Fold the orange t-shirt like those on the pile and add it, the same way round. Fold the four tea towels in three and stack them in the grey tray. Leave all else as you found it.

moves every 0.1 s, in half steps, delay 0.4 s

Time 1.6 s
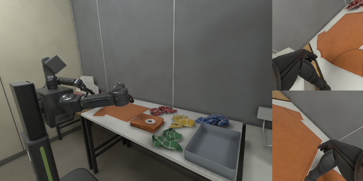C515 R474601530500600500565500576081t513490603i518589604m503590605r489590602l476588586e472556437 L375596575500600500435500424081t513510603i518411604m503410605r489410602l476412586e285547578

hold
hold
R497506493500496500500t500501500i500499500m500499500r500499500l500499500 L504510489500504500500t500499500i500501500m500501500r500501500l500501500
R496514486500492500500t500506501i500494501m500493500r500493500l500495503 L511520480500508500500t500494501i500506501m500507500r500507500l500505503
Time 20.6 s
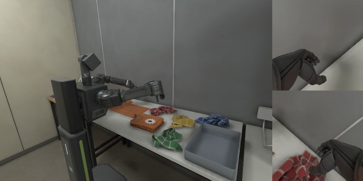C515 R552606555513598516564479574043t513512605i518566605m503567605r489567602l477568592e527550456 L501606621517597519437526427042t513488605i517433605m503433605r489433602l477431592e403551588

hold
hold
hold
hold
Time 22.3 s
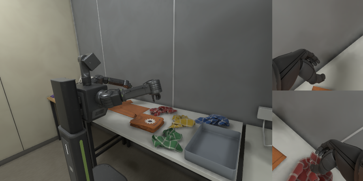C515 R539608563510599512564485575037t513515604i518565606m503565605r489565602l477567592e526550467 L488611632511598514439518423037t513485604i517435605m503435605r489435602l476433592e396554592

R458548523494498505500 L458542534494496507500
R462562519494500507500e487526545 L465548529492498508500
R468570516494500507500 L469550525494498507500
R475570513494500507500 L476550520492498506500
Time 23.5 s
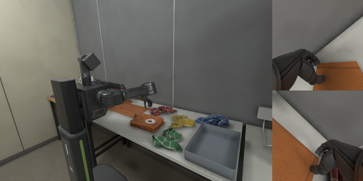C515 R522631573502600502565497576038t513514604i518564605m503565605r489565602l477567592e521560484 L471631647502600502442503419038t513486604i517435605m503435605r489435602l476433592e392565593

L499504498t500500501
hold
hold
Rt500505500i500495500m500496500r500495500l500495500 Lt500495500i500505500m500505500r500505500l500504500
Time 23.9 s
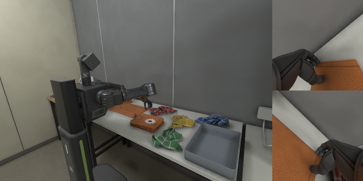C515 R522633573502600502564497576037t513515604i518564605m503565605r489565602l477567592e521561485 L471633647502600502442503419038t513486604i517435605m503435605r489435602l476433592e393566593

R500504500500500500500
Ri500495500m500496500r500495500l500495500 Li500505500m500505500r500505500l500504500
R500504500t500504500i500495500m500496500r500495500l500495500 Lt500495500i500505500m500505500r500505500l501504500
Rt500504500i500495500m500496500r500495500l500495500 Li500505500m500505500r500505500l501505500
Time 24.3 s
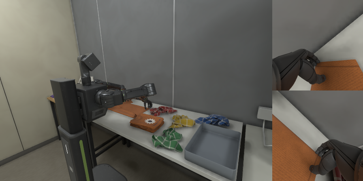C515 R522633573502600502564497576036t513515604i518563605m504564605r489564602l477565592e521561485 L471632647502600502442503419037t512485605i517436605m503436605r489436602l476434592e393565593

Ri500495500m500496500r500495500l500495500 Lt500495500i500505500m500505500r500505500
Rt500504500i500495500m500496500r500495500l500495500 Lt500495500i500505500m500505500r500505500l500505500
Rt500504500i500495500m500496500r500495500l500495500 Lt500494500i500505500m500505500r500505500l500505500
Rt500505500i500494500m500496500r500495500l500495500 Lt501494500i500505500m500505500r500505500l500505500
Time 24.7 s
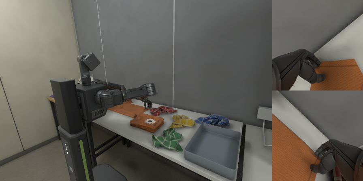C515 R522633573502600502565498576027t512518604i517557605m504558605r489558602l477559592e521561485 L471632647502600502442503419027t512482605i517443605m503443605r489443602l477440592e393565593

Rt500505500i500494500m500496500r500495500l500495500 Lt501494500i500505500m500505500r500505500l500506500
Rt500505500i500494500m500496500r500495500l500495500 Lt501493500i500505500m500505500r500505500l500506500
Rt501505500i500494500m500496500r500495500l500494500 Lt500493500i500506500m500505500r500505500l500506500
Rt501505500i500494499m500495500r500495500l500494500 Lt500493500i500506500m500505500r500505500l500506500
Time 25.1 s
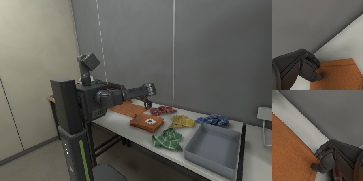C515 R522633573502600502565498576020t512521604i517551606m504554605r489552602l477553592e521561485 L471632647502600502442503419018t512479605i517448605m503448605r489448602l477445592e393565593

Rt500506500i500493498m500495500r500495500l500494500 Lt500493499i500506499m500505500r500505500l500506500
Rt500506500i500494498m500495500r500494500l500494500 Lt500492499i500507498m500506499r500505500l500506500
Rt500507500m500495500r500494500 Lm500506499r500505500l500505499
Rt500502499m500495500 Lt501492498i500503499m500501499r500504500
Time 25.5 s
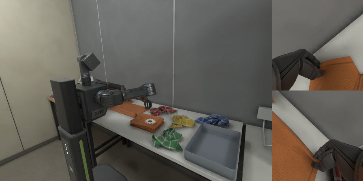C515 R522633573502600502565497576008t512526605i518544606m504549605r489545602l476546592e521561485 L471632647502600502442503419005t512472605i517455606m503455605r489455602l477453592e393565593

Rm500494500 Lt501486495i499507497m501503498
Rm500494500 Lt502480492i499510496m501505497
Rt501511497i499498499m500499498
Rt501518496i499496498m500499498 Lt502481493
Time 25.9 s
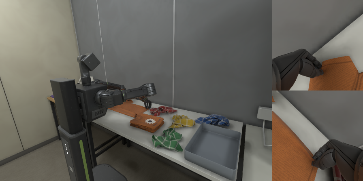C515 R522632573502600502565497576003t512528606i518541605m504544606r489539603l476540592e521561485 L471632647502600502442503419000t512471606i518457606m503459606r489460603l477459592e393565593

Rt502522493i499493497m500499497
R498504496 L497506499
R498504495 L496506495
R497504493 L495506494
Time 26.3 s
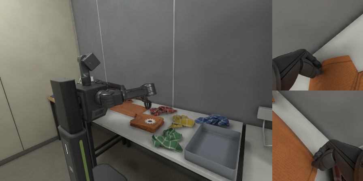C515 R522633573502600502564497576001t512529605i518542605m503542605r489538602l476540592e521561485 L471632647502600502442503419000t512469605i519457606m503458605r489462602l477460591e393565593

R495504494m501495498 L494506492
R494504492 L493506490
R494504492 L491506491
R493504490 L491506491
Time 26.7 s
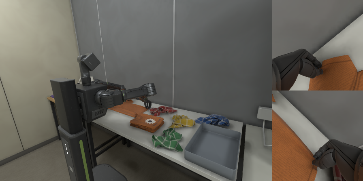C515 R521633573502600502564497576000t513531605i518543606m503544605r489538602l476540592e521561484 L470632647502600502442503419000t512469605i519457606m503458606r489462602l477460591e393565593

R493504490e500496500 L491506491
R493504490 L493506490
R494504492 L493506490
R494504492 L493506490
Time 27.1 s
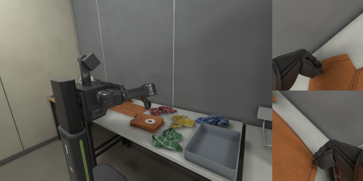C515 R521633572502600502565497576000t513531605i518543606m504544605r489538602l476540592e521561484 L470632646502600503442503419000t512469605i519457606m503458606r489462602l477460591e391564594

R494504492 L493506490
R494504492 L494506492
L495506494
hold
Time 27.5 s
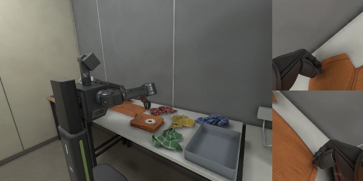C515 R520633571502600502564497576000t513531605i518543606m504544605r489538602l476540592e521560483 L469632645502600503442503419000t512469605i519457606m503458606r489462602l477460591e390564594

hold
hold
hold
R499500498502500499500 L496498495501500497500
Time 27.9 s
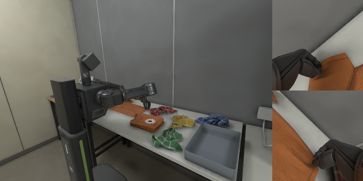C515 R519633570502600502564497576000t513531605i518543606m504544605r489538602l476540592e522560483 L468632644502600503442503419000t512469605i519457606m503458606r489462602l477460591e389563594

R498498496505500496500 L493490494505500496500
R498494496506500495500 L491480491506502495500
R498490496508500492500 L491470489508502494500
R498486496508500494500 L490462487508502494500
R498482496508500494500 L489458485508502494500
R498482496508500494500 L487456486508500494500
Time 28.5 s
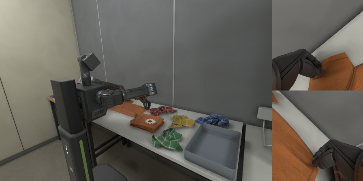C515 R519632570503600504564495576000t513531605i518543606m504544605r489538602l476540592e522560482 L468632643503600504442505419000t512469605i519457606m503458606r489462602l477460591e387562595

R498482496508500492500 L486454482508502494500
R498484495511500491500 L481452478509502491500e464474503
R496484495512500488500 L477448473511504491500
R494486492514500487500 L469446466511504491500
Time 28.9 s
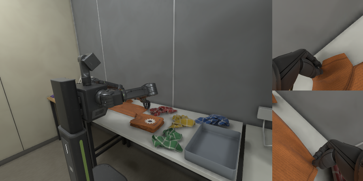C515 R519630570507599508564489576000t513531605i518543606m504544605r489538602l476540592e522560481 L466625642506599509441511420000t512469605i519457606m503458606r489462602l477460591e382559596

R493486490516500486500 L464444459513504490500
R491486489516500486500e504504489 L460446454513504490500
R491486489516500486500e503504492 L458452451513504490500
R490488487516500486500e503506492 L458462449513504490500
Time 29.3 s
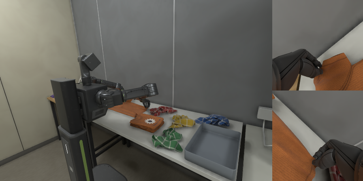C515 R519628569512598514563481575000t513531605i518544606m504544605r489538602l476540592e523560479 L463618638511598515441518421000t512469605i519457606m503458606r489462602l477460591e374555596

R490490487516500486500 L458470451511504491500
R489492485516500486500 L458476451511504491500
R489492485516500486500 L458480451511504491500
R486496484516500486500 L458486449513504490500
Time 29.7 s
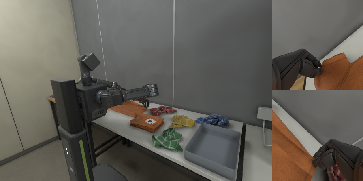C515 R518626568519596522562471573000t513531605i518544606m504544606r489538602l476540592e524561477 L458610632516596521441527424000t512468605i519457606m503458606r489462602l477460591e365553596

R486496484516500486500 L456492450513504490500
R486500484516500486500 L455500448511506491500
R486504482516500486500 L455510448510506489500e445518485
R486506482518500486500 L454520446509506491500
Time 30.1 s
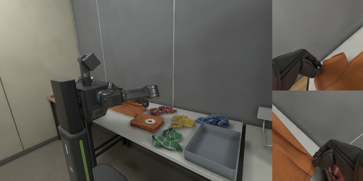C515 R517624566526592530559460570000t513531605i518544606m504544606r489538602l476540592e525562475 L452606625522594527441535427000t512468605i519457606m503458606r489462602l477460591e355554594

R486510482516500486500 L454530446509506491500
R488512483516500486500 L458536449509506491500
R487512486517500488500 L462542454508506492500
R490512487515500489500 L467544460508506492500
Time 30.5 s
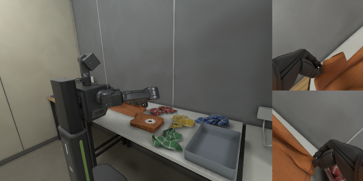C515 R514624564533586539555449566000t513531605i518544606m504544606r489538602l476540592e525567474 L444607616529590533441544432000t512468605i519457606m503458606r489462602l477460591e344558591

R491512489511500491500 L471544465
R493512490509500491500e498526496 L475548469505504496500
R494514492508500494500e497534493 L476550471505504496500
R494514492508500494500e496544486 L480550474505504496500
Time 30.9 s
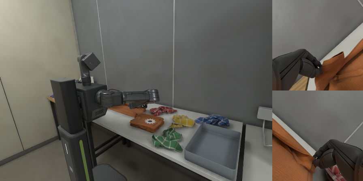C515 R513626562539580546551439561000t513531605i518544606m504544606r489538602l476540592e525571473 L438613608534587536441550436000t512468605i519457606m503458606r489462602l477460591e337563588

R495512494506500495500e495550483 L480548476505504496500
R495510494508500494500e494550481 L485540481505504496500
R498508495506500495500e493544484 L486534484
R498506495505500496500e494532487 L491520491503502497500
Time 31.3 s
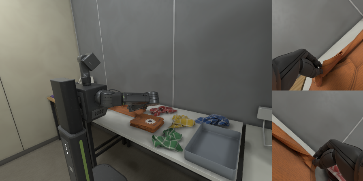C515 R512628561542576550549435558000t513531604i518544606m504544606r489538602l476540592e524576472 L434621604537585538441553439000t512468605i519457606m503458606r489462602l477460591e335567587

R500502496503500497500e497516493 L495510494
hold
hold
L499500498
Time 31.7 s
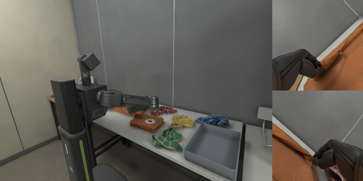C515 R511630560544573553547431555000t513531604i518544606m504544606r489538602l476540592e523583469 L432627601539583539441555441000t512468605i519457606m503458606r489462602l477460591e335570587

R499500498
hold
hold
R501500497 L501498497
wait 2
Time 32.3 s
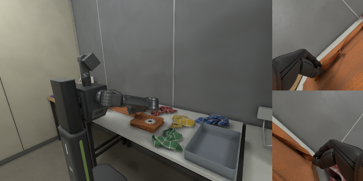C515 R511630560545572553546431555000t513531604i518544606m504544606r489538602l476540592e523584469 L432628601540583539441556442000t512468605i519457606m503458606r489462602l477460591e335570587

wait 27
R499498498492500508500e502500495 L500498496494500505500
R499498498482500514500t501512495i499493497m500498498r500503500l499503500 L500498496488500512500t502487495i498507497m501502498r500497500l499497501
R499496498475500522500t500500499i500505500m500507500r499512501l498512501 L500496496483500516500t501500499i499495500m500492500r499488501l498489502
R499494498473500523500t500488500i500515500m500515500r499522501l500521500 L499496498482498519500t500512500i500485500m500486500r499478501l499480501
R499494498472500526500t500485500i500517499m500512499r499522501 L498496496480498520500t500516500i499483500m500483500r499479501l501479500e510476507
R499496498472500526500t500486500m500511499r501512499 L498496496480498520500t500515500i499486499r501488499l502487499
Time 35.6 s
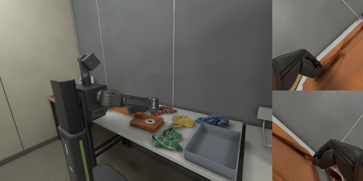C515 R511630560543575550549434557000t513532604i518544606m503544606r489539602l476540592e524584468 L432628601538585537440553440000t512468605i519456606m503457606r489461602l476460591e335570587

R499496498472500526500t500493500r501505499l501506499 L498496496480500520500t500507500r501495499l501494499
R498498496471500524500i500502500r501501499 L498498495480500520500i500498500l501498499
R498496495471500524500 L498498495480500520500
R498496495471500524500 L497498493480498520500
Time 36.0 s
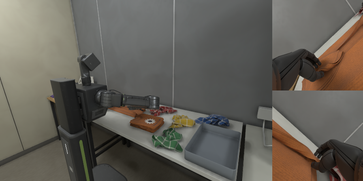C515 R511630560532587538556451566027t513519604i518560605m503558605r488561603l476560592e525579468 L431628600528592528436540435028t512481605i518440606m503441606r488439603l476438593e336567587

R495496494472500526500 L494498492481498522500
R491498491472500526500e501470513 L492498488479496522500
R488500488470500526500 L489500485477496523500
R486500484470500526500 L486500482476496524500
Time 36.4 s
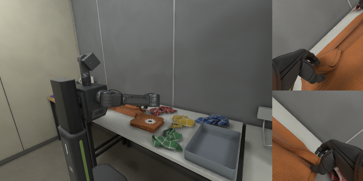C515 R511630559521595525561467572033t513517604i518562605m503562605r489562602l477563591e525576468 L431628600519596519433527431033t512483605i518438606m503438606r489438603l477436592e337564588

R485500481470500526500 L485500481476496524500
R484498479472500526500 L484500479477496521500e516476506
R481498478477500521500 L483498477481496517500
R481498478481500515500 L481498478485498515500
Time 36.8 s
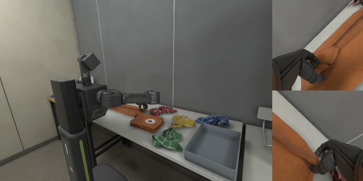C515 R509630557508599509564488576033t513517604i518562605m503562605r489562602l477564591e526572470 L429628598507599507432510428033t512483605i518438606m503438606r489438603l477436592e339562589

R480498476485498511500e501484502 L480498476490498511500
R478498475489498509500e501478502 L480498476489498509500
R478496475489500509500e500476504 L481496478491496509500
R480496476489500509500e501476502 L482496480491496509500
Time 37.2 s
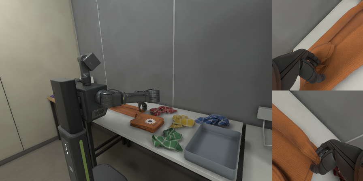C515 R506630553494600493565510576033t513516604i518562605m503562605r489562602l477564591e526569471 L426628594495600494433492426033t512483605i518438606m503438606r489438603l477436592e341558590

R484496479489500509500e500478504 L486496482491496509500
R486494484491500509500e500480504 L489494485491498509500
R489484490495500504500e500480500 L492488488495498504500
R490472493502500499500e499480498 L498478490500500500500e499494498
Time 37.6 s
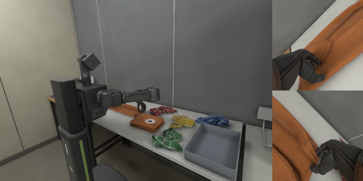C515 R502630550489599487564517575033t513516604i518562605m503562605r489562602l477564591e526566471 L423628590491599489435486425033t512483605i518438606m503438606r489438603l477436592e340558590

R489458496506500495500e499466498 L500466489505500496500e493498494
R490446498509500491500e497452499 L500456491506500495500e490494493
R488444499509500491500e496442500 L502454490506500495500
R491450500509500491500e494442501 L501458493506500495500
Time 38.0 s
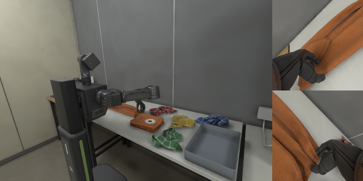C515 R500629547485597483563523574033t513516604i518562605m503562605r489562602l477564591e526562471 L421627588487598485437480425033t512483605i518438606m503438606r489438603l477436592e340556589

R495466498e493456503 L502472495
R497482499e496476502
hold
hold
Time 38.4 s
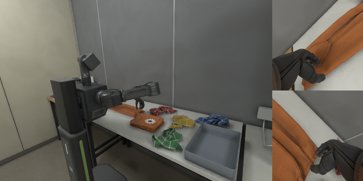C515 R499621547489599487564517575033t513516604i518562605m503562605r489562602l477564591e526556471 L422621587490599488436484425033t512483605i518438606m503438606r489438603l477436592e338556588

hold
B500497503
B499489512
B498477525
B497464538
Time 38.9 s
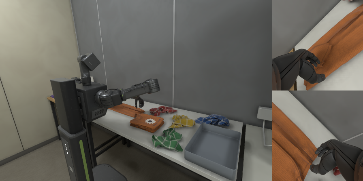C515 R498618548491599489564514576033t513516604i518562605m503562605r489562602l477564591e525550471 L422618587491599489436486425033t512483605i518438606m503438606r489438603l477436592e338555588

B497453549
B498444558
B498438565
B498434569
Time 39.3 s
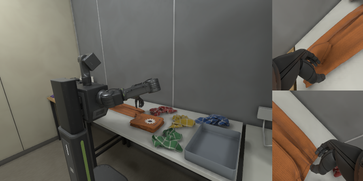C515 R498618548492599489561514578033t513516604i518562605m503562605r489562602l477564591e528550472 L421618585492599488439486422033t512483605i518438606m503438606r489438603l477436592e337555583

B497433570
B498435569
B498439564
B498446557
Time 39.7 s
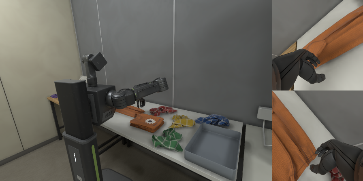C515 R502618548493599488548514587033t513516604i518562605m503562605r489562602l477564591e543550478 L419618571493599488452486413033t512483605i518438606m503438606r489438603l477436592e337555556

B497455548
B498466537
L495500498 B499477524
B499490511
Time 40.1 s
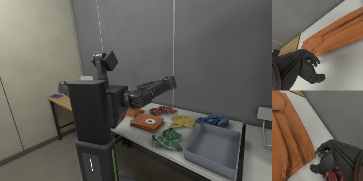C515 R506618549496599487528514595033t513516604i518562605m503562605r489562602l477564591e563550491 L421618554496599487472486405033t512483605i518438606m503438606r489438603l477436592e344555518

hold
hold
hold
hold
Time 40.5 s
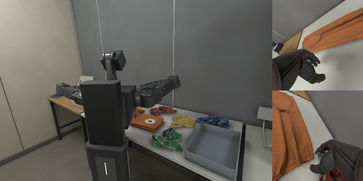C515 R508618550497599486518514597033t513516604i518562605m503562605r489562602l477564591e568550497 L422618547497599486481486403033t512483605i518438606m503438606r489438603l477436592e348555506

hold
R502498499503486501500t500495500i500505500m500505500r500506500l500506500 L516498493503494501500t500504500i500496500m500496500r500496500l500496500
R499498503504472500500m500506500 L530498489504488500500t500506500i500494500m500494500r500494500l500495500
R498498505505460502500t500495500i500505500 L549498482504482500500l500495500
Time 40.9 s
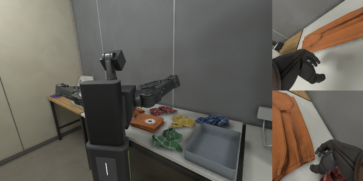C515 R507618550498599486518514597033t513516604i518562605m503562605r489562602l477564591e568550497 L421618547498599486481486403033t512483605i518438606m503438606r489438603l477436592e347555506

R501500506505456502500 L564498480506480499500
R501500508505456502500 L575498476506480499500e578472577
R500500509505456502500 L583498474506480499500e600456582
R500498509505456502500 L590496471504480500500e624438583
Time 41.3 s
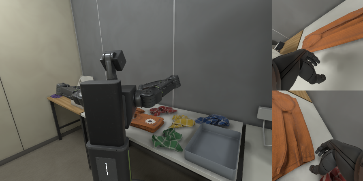C515 R507618550498599487513513598040t512513604i518566605m503566605r489566602l477568592e569551496 L423618546498599487484487402039t512486605i518435606m503435606r489435603l477433592e349554508

R500498509505456502500 L594496469504480500500e641430575
R500498509507456501500 L596496470504480500500e655426562
R498498510507456501500 L596498470506480499500e661428547
R498498510507454501500 L593498474506480499500e663430528
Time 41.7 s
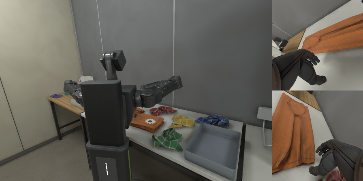C515 R507618552500599489488511599044t512511604i518568605m503568605r489568602l477569591e572552493 L434618543499599490495490401044t512489605i518432606m503433606r489432603l477430592e360550519

R495498509505454502500 L590498475506480499500e661436512
R495498509506456504500 L585498480506480499500e649446499
R494498507506456504500 L580498482506480499500e636456490
R494502507506458504500 L575502486506482499500e623468482
